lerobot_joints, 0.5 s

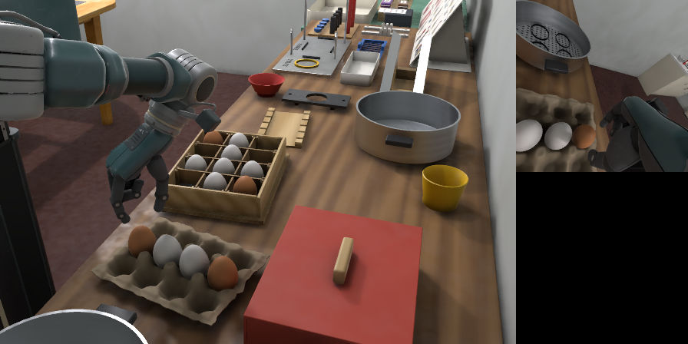R joints 106 35 -114 119 -68 103 28, 359 -138 92, 0 1 -100, -63 -78 -1, 25, tips 15 19 125, 15 74 126, 7 43 74, -10 41 66, -21 39 60. Torso joints 661. Base. Camera 751 -740 566, -27 82 -50, 95 31 0
{"j1.pos": 105.9, "j2.pos": 34.7, "j3.pos": -114.1, "j4.pos": 118.9, "j5.pos": -67.8, "j6.pos": 102.8, "j7.pos": 28.5, "grip.pos": 26, "thumb_x.pos": 15.1, "thumb_y.pos": 19.0, "thumb_z.pos": 124.6, "index_x.pos": 14.7, "index_y.pos": 74.4, "index_z.pos": 125.5, "middle_x.pos": 6.5, "middle_y.pos": 43.4, "middle_z.pos": 73.9, "ring_x.pos": -9.8, "ring_y.pos": 40.5, "ring_z.pos": 66.4, "little_x.pos": -21.4, "little_y.pos": 38.9, "little_z.pos": 59.7, "t1.pos": 660.9, "forward.pos": 0.0, "left.pos": 0.0, "turn_left.pos": 0.0}

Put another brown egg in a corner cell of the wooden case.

{"j1.pos": 105.6, "j2.pos": 35.8, "j3.pos": -115.2, "j4.pos": 120.1, "j5.pos": -71.0, "j6.pos": 103.6, "j7.pos": 25.1, "grip.pos": 26, "thumb_x.pos": 15.0, "thumb_y.pos": 19.7, "thumb_z.pos": 124.6, "index_x.pos": 14.6, "index_y.pos": 74.9, "index_z.pos": 125.5, "middle_x.pos": 6.5, "middle_y.pos": 43.7, "middle_z.pos": 73.3, "ring_x.pos": -9.9, "ring_y.pos": 40.6, "ring_z.pos": 65.9, "little_x.pos": -21.4, "little_y.pos": 38.8, "little_z.pos": 59.6, "t1.pos": 660.9, "forward.pos": 0.0, "left.pos": 0.1, "turn_left.pos": 0.0}
